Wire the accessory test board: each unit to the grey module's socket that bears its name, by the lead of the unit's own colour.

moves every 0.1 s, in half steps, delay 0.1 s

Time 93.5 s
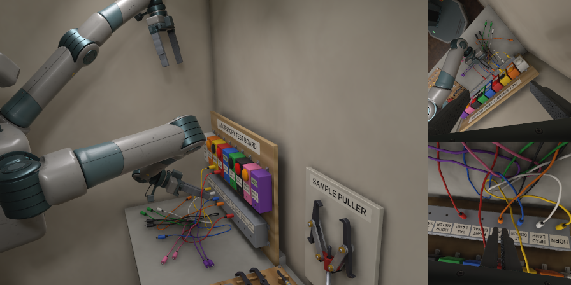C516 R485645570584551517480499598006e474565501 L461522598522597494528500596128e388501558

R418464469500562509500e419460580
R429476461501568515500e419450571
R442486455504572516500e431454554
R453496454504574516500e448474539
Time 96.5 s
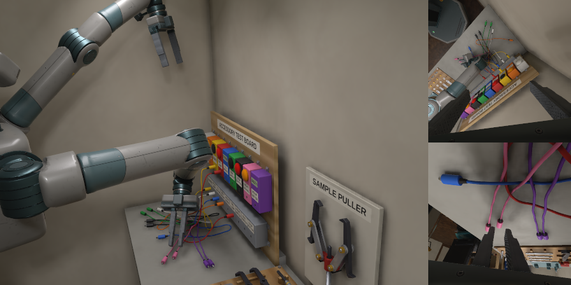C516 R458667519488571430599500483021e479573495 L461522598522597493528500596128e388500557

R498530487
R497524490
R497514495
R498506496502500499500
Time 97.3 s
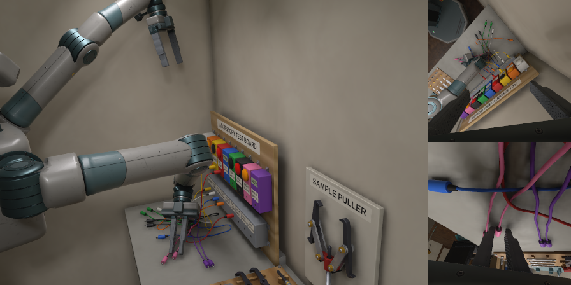C516 R458673517488571430598499482021e479577495 L461522598522597493528500596128e388500557

hold
hold
hold
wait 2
R496486502
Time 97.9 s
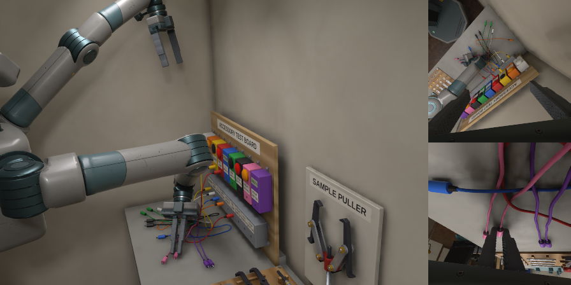C516 R458673517488571430598499482012e479577495 L461522598522597493528500596128e388500557

R499468507499498503500e496480509
R505436520496490502500
R514412529492478502500
R521408534491458500500
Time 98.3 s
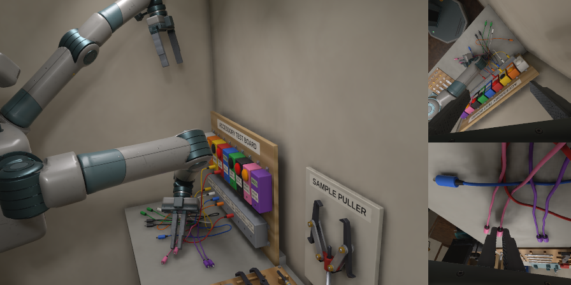C516 R459665520491570429599500487012e478572497 L461522598522597494528500596128e388501558

R529420535493440499500
R529442532497430499500
R530460530500426500500
R531474527503426501500
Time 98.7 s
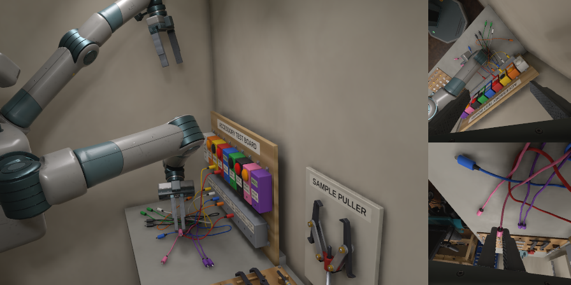C516 R463655525513568428598500518012e473565503 L461522598522597493528500596128e388501558

R531482527505424502500
R530486530505424502500
R529490532504426503500e492464502
R531490536503426501500e493464499
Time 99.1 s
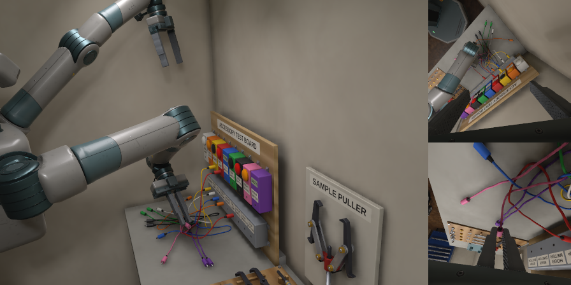C516 R469652530545570444578500563012e470557505 L461522598522597493528500596128e388501558

R532492538501426502500e496466496
R535494543500424500500
R536496545499424498500
R539498547501426497500
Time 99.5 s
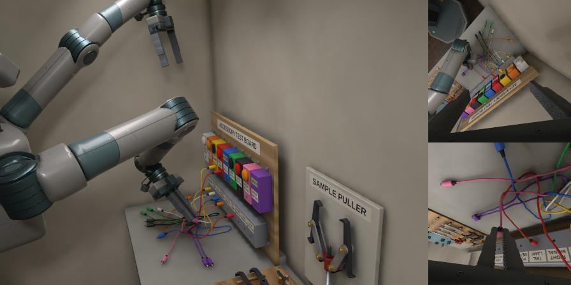C516 R474651536562570465549500587012e470552504 L461522598522597493528500596128e388501558

R541500551501426497500e525492465
R552502559500426500500e544506445
R558508567500426504500e555520430
R567512572502428504500e559532421
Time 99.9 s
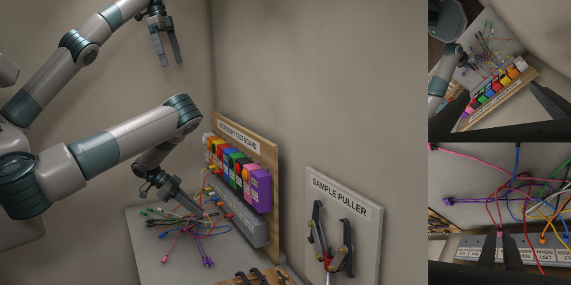C516 R483652547571570498502501600012e475550496 L461522598522597493528500596128e388501558

R566516570501432502500e551530428
R556516555502450499500e543536438
R544514539502468499500e534542452
R526508521e522538471
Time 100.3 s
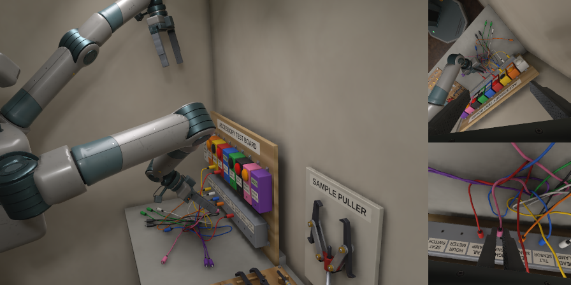C516 R494655557567571521471500596012e483556485 L461522598522597494528500596128e388501558

Re513524482
hold
hold
hold
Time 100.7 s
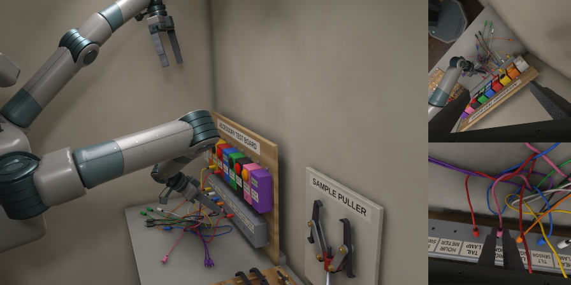C516 R495655558567571523468499595012e485558483 L461522598522597493528500596128e388501558

hold
hold
R502500499
R507500501
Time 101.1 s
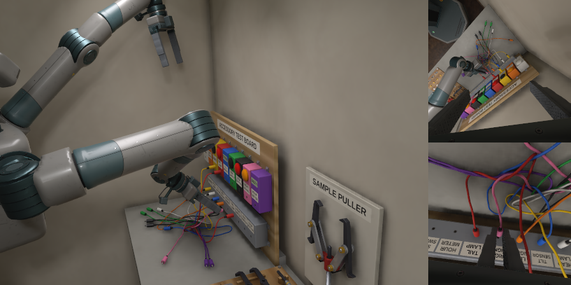C516 R495655558567571523468499595012e485558483 L461522598522597494528500596128e388501558

R514500502
R518498504
R521498505
R521498507
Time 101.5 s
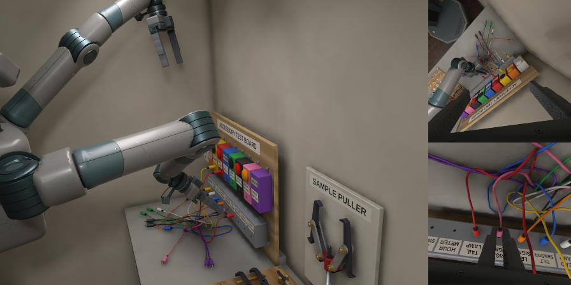C516 R498656559567571522468500595012e485558483 L461522598522597493528500596128e388501558

R522498509
R527496509
R526498507
R519498506
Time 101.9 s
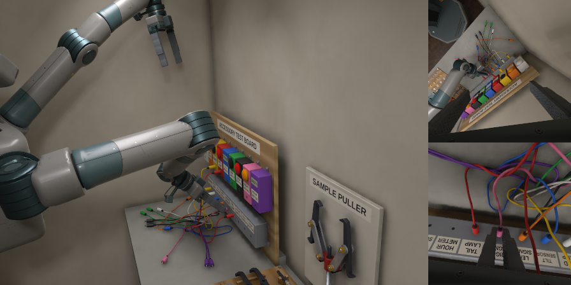C516 R500655560566572522468500595012e485559482 L461522598522597494528500596128e388501558

R505498502
R496498497
R494498496
hold
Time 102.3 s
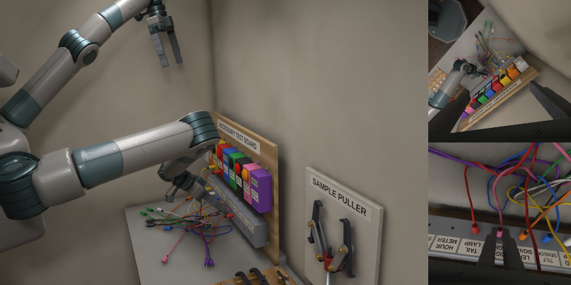C516 R501655560567571522468500595012e485559482 L461522598522597493528500596128e388501558

hold
hold
hold
hold
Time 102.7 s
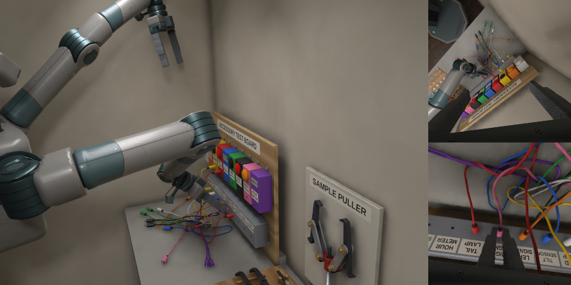C516 R501656560567571523468499595012e485559482 L461522598522597493528500596128e388501558

R497498499500500500500
hold
hold
hold
R497498499
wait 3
R497498499500500500510
R497498499500500500507
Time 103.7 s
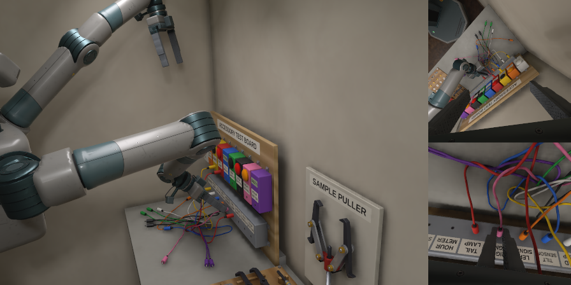C516 R501656560567571523468499595022e485559482 L461522598522597493528500596128e388501558

hold
hold
R497494499
R489488496
R478478491
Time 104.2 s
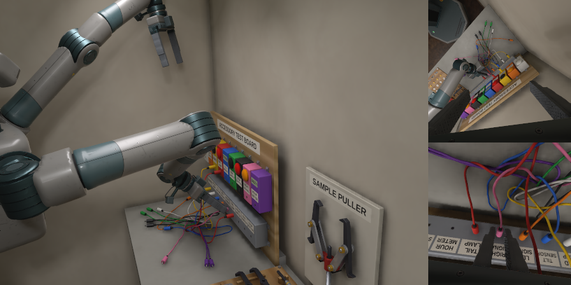C516 R500655560567571523468499595019e485558482 L461522598522597493528500596128e388501558

R463464485500502500500
R454454476498506501500
R449450461497516504500
R449456447497526504500
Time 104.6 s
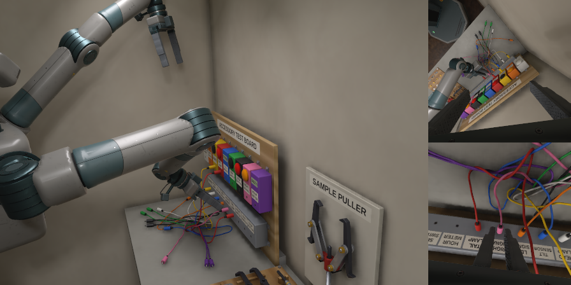C516 R495650557567571522470499595019e485554481 L461522598522597493528500596128e388501558

R457476441498536505500
R469498442498542505500
R480518443500550504500
R488528441499560503500
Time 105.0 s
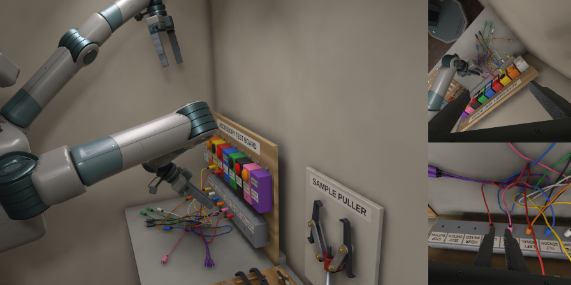C516 R489646548568573507490500599019e484554483 L461522598522597494528500596128e388501558

R492532439499566503500
R492534439499570503500
R494532443499572503500e494542523
R494530447501572502500
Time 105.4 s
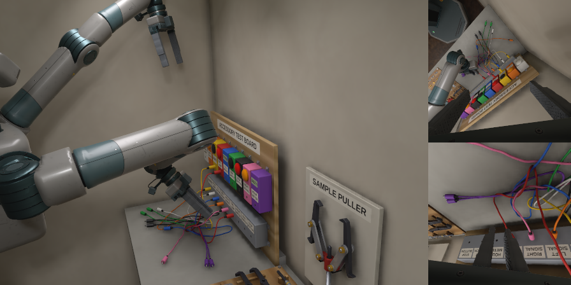C516 R487652538564575482527500596019e483561488 L461522598522597493528500596128e388501558

R494524456502572504500
R492522462504570504500
R491522464504570504500
R491524464504570504500e501526502
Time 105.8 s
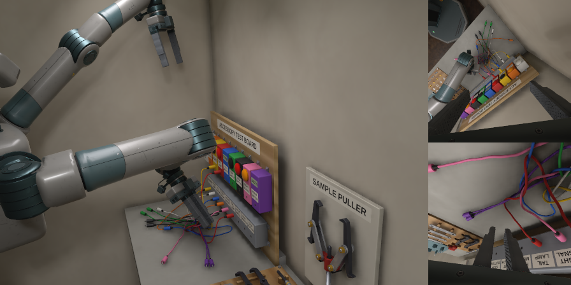C516 R487657531550576459564500577019e483567489 L461522598522597493528500596128e388501558

R490524467504570504500e499514503
R490524467505570502500e502518499
R490524467505566502500e509528487
R491526464505560502500e513532476
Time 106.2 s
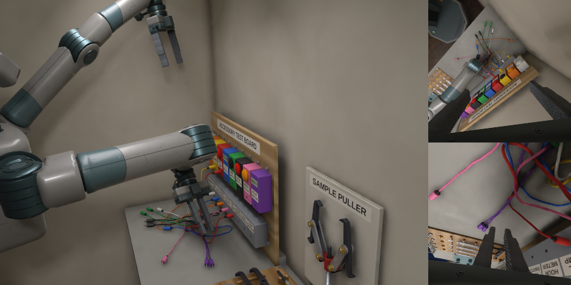C516 R485661525528578444589500545019e483570488 L461522598522597493528500596128e388501558

R496524464503544501500
R496520470503528501500
R499510480502514499500
R497504490
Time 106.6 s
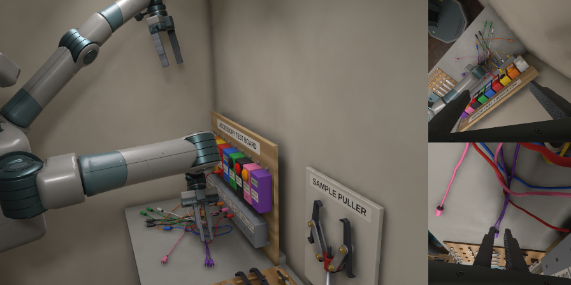C516 R485665520513579441597500522019e485573484 L461522598522597494528500596128e388501558

R496500497500502500500
hold
hold
hold
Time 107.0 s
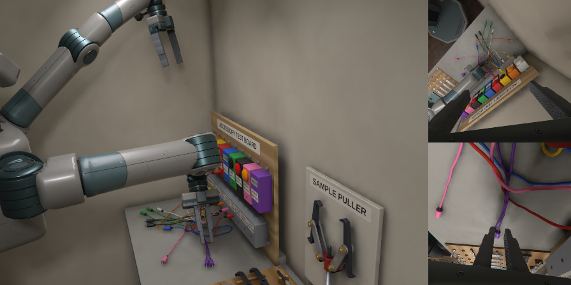C516 R485666519512580441598500520019e486574483 L461522598522597494528500596128e388501558

R497502495500496500500
R498506492500492500500
R498514487500488500500
R499520485500486500500
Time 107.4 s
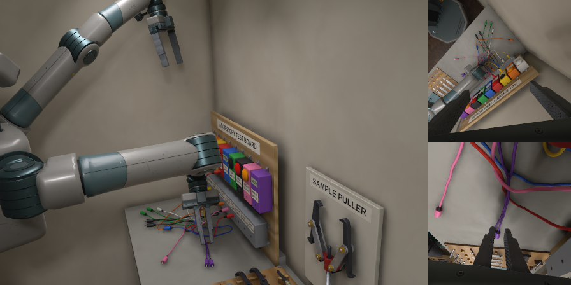C516 R485666518513580441598500522019e486574483 L461522598522597493528500596128e388501558

R497524481500488500500
R499526480
R502524481
R503520483
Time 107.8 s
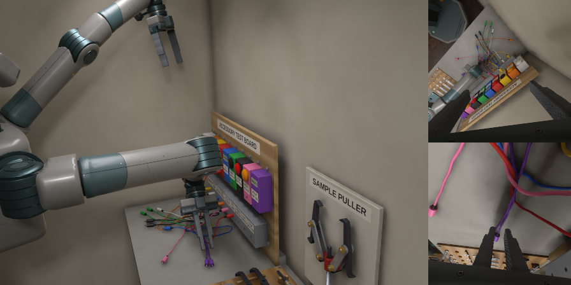C516 R485671515517580442596500528019e487576481 L461522598522597493528500596128e388501558

R503512483
R503504479
R505500473
R506498468
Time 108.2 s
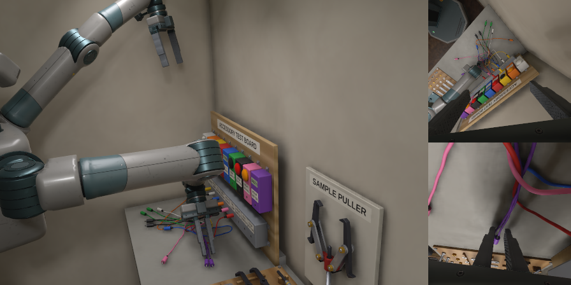C516 R486673512517580442596500528019e488577478 L461522598522597493528500596128e388501558

R507498465
R509498464
R508498467
R508498471
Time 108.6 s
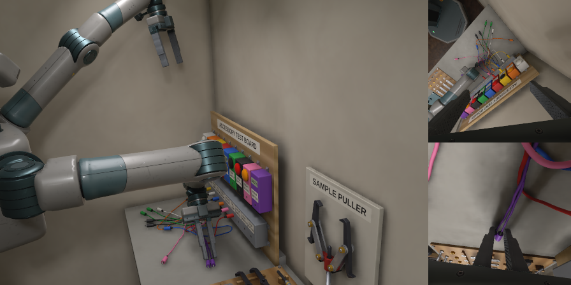C516 R488673507517580442596500528019e490576473 L461522598522597493528500596128e388501558

R504498480
hold
hold
hold
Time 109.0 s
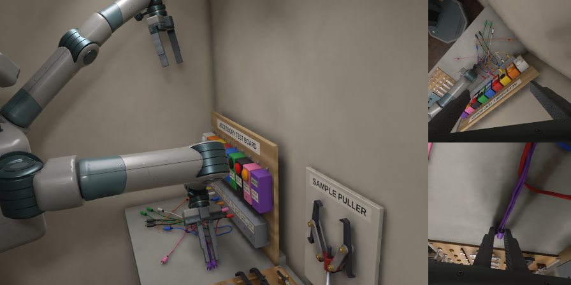C516 R488673504517580442596500528020e491576471 L461522598522597493528500596128e388501558

hold
R499500489
R500500482502500499500
R500502482
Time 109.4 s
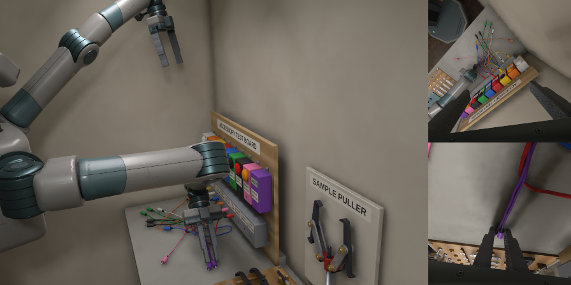C516 R489673503517580442596500528020e491575470 L461522598522597493528500596128e388501558

R498502487502500499480
hold
hold
hold
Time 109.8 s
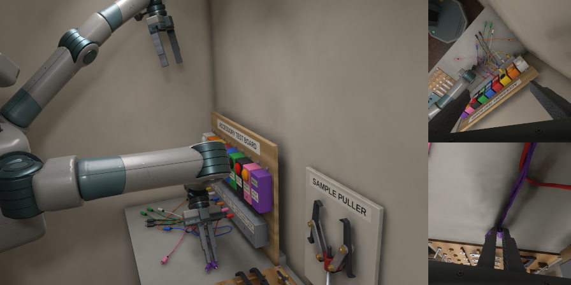C516 R489673502517580443596500528012e492575469 L461522598522597493528500596128e388501558

hold
hold
R496494502498500501500
R493482513
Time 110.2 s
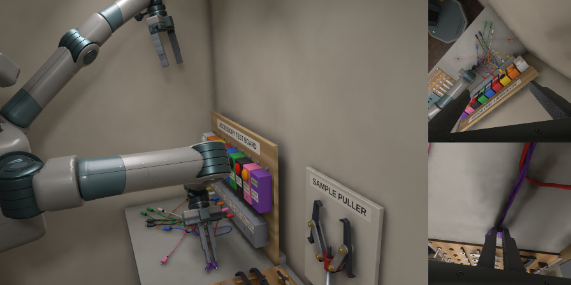C516 R489673502517580443596500528012e492575469 L461522598522597493528500596128e388501558

R490460534500494500500
R491440549503486501500
R496424560502466499500
R504426558499448498500
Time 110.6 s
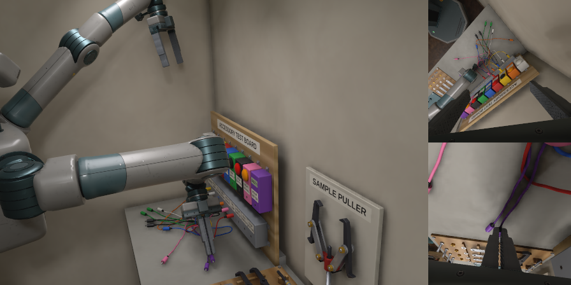C516 R488664509521580444594500535004e490570473 L462522598522597493528500596128e388501558

R511442553496434497500e481448538
R519456551494428496500e483456533 Le504508513
R525468555494426496500e485462528
R531474558496424496500
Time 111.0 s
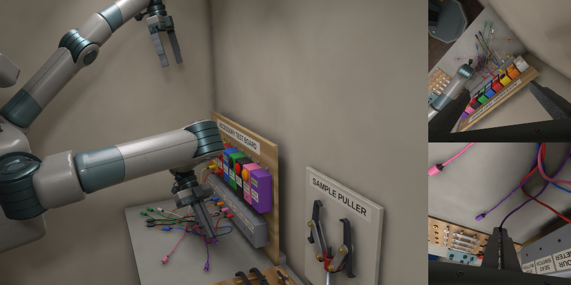C516 R491656517543578455573500569004e487562478 L461522598522597493528500596128e388501558

R534482555499424498500
R531488545500424500500
R526494534501426502500
R521500528501426502500
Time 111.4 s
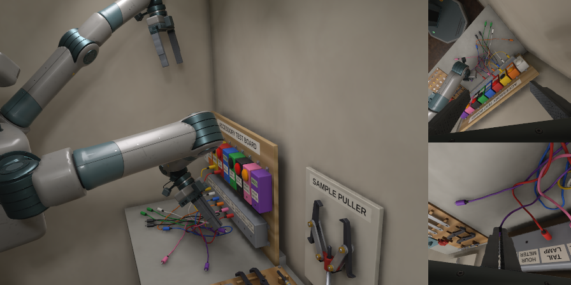C516 R496654526558578477536501593004e488557476 L461522598522597493528500596128e388500557

R517502525501424502500
R516504523500424500500e526508422
R515504521500428500500e527516415
R516504519500434500500
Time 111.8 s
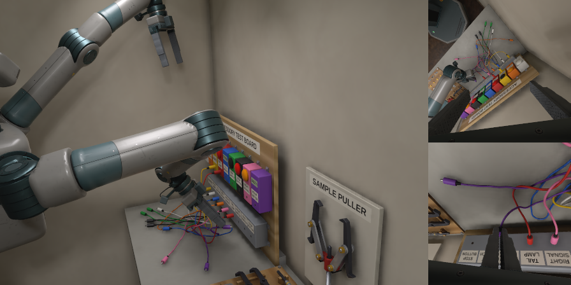C516 R500655530562578504493501600004e491557464 L461522598522597494528500596128e388501558

R520504517502448499500
R521504514502464499500e513516449
R514504511e508518471
Re504516489
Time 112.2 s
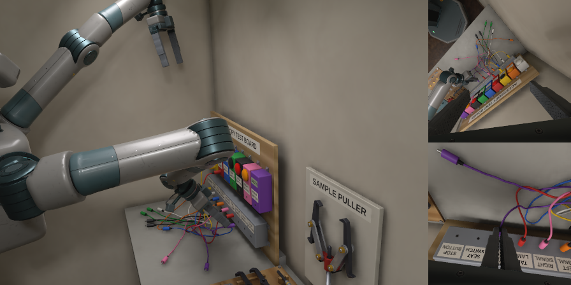C516 R503656532560578519470500595004e493557456 L461522598522597493528500596128e388501558

R502498504 Le504506512
hold
hold
hold
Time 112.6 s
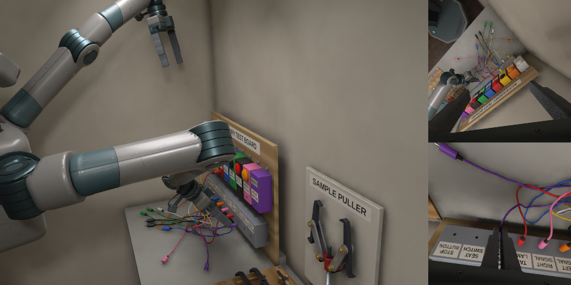C516 R504656533559578520469500595004e494559454 L461522598522597493528500596128e388501558

hold
hold
R496498502
R495498503
hold
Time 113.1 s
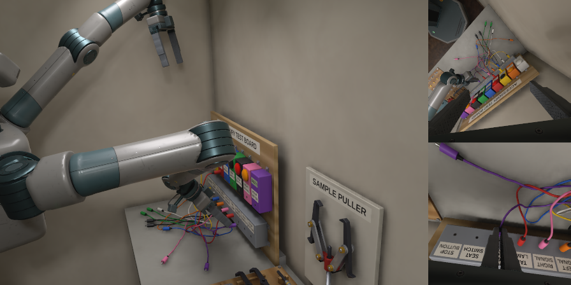C516 R504656533559578520469500595004e494559454 L461522598522597493528500596128e388501558

hold
hold
R493490499498490501500
R491484500497482504500
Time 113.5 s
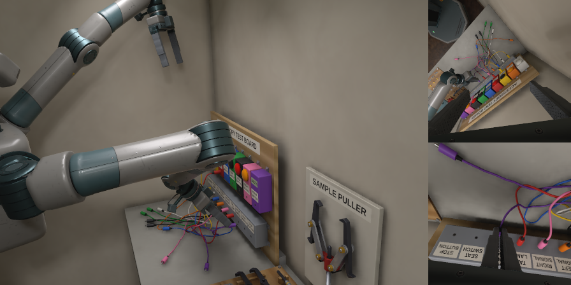C516 R503656533559578520469500595004e494559454 L461522598522597494528500596128e388501558

R491482500499482503500
R496490500
R504494503
R512498505
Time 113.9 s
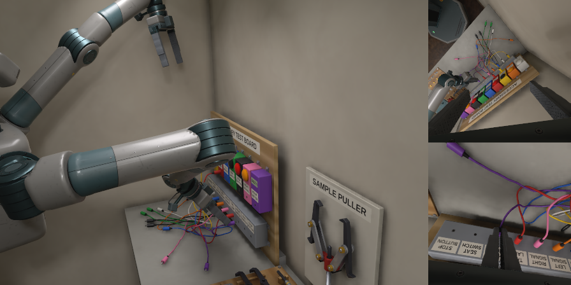C516 R503654533556579524460500592004e494557451 L461522598522597494528500596128e388501558

R517498507
R520498508
R521496507
R524494508
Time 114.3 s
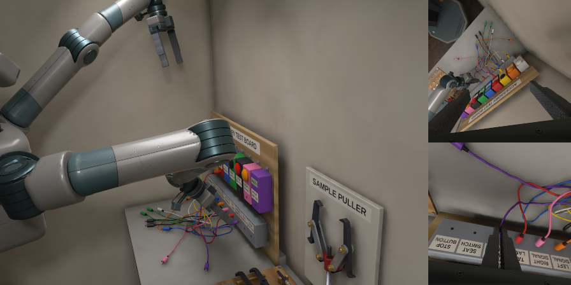C516 R505655534556579524460500592004e494557450 L461522598522597494528500596128e388501558

R522496509
R519496506
R506498504
R495498498
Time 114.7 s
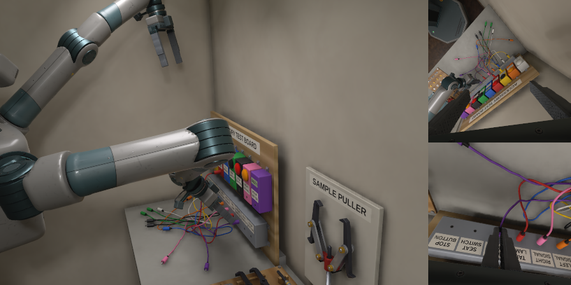C516 R507654535555580524460500592004e494557450 L461522598522597494528500596128e388501558

hold
hold
R495498498
hold
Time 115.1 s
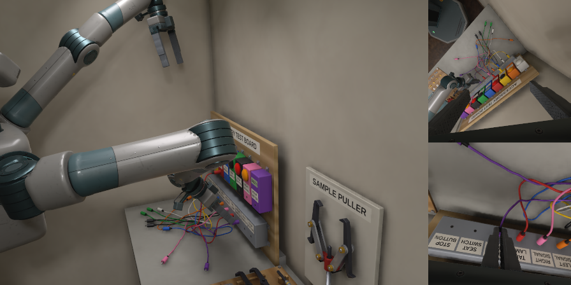C516 R507654534556579525460500592004e494557450 L462522598522597493528500596128e388501558

hold
hold
R495496498498500501515
hold
R496496500
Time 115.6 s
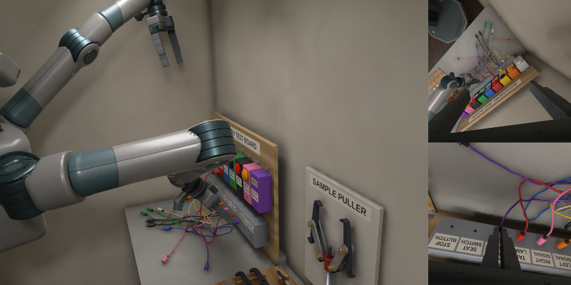C516 R507654534556579524460500592019e494557450 L462522598522597494528500596128e388501558

hold
R494494501
R486484498
R472470494502498499503
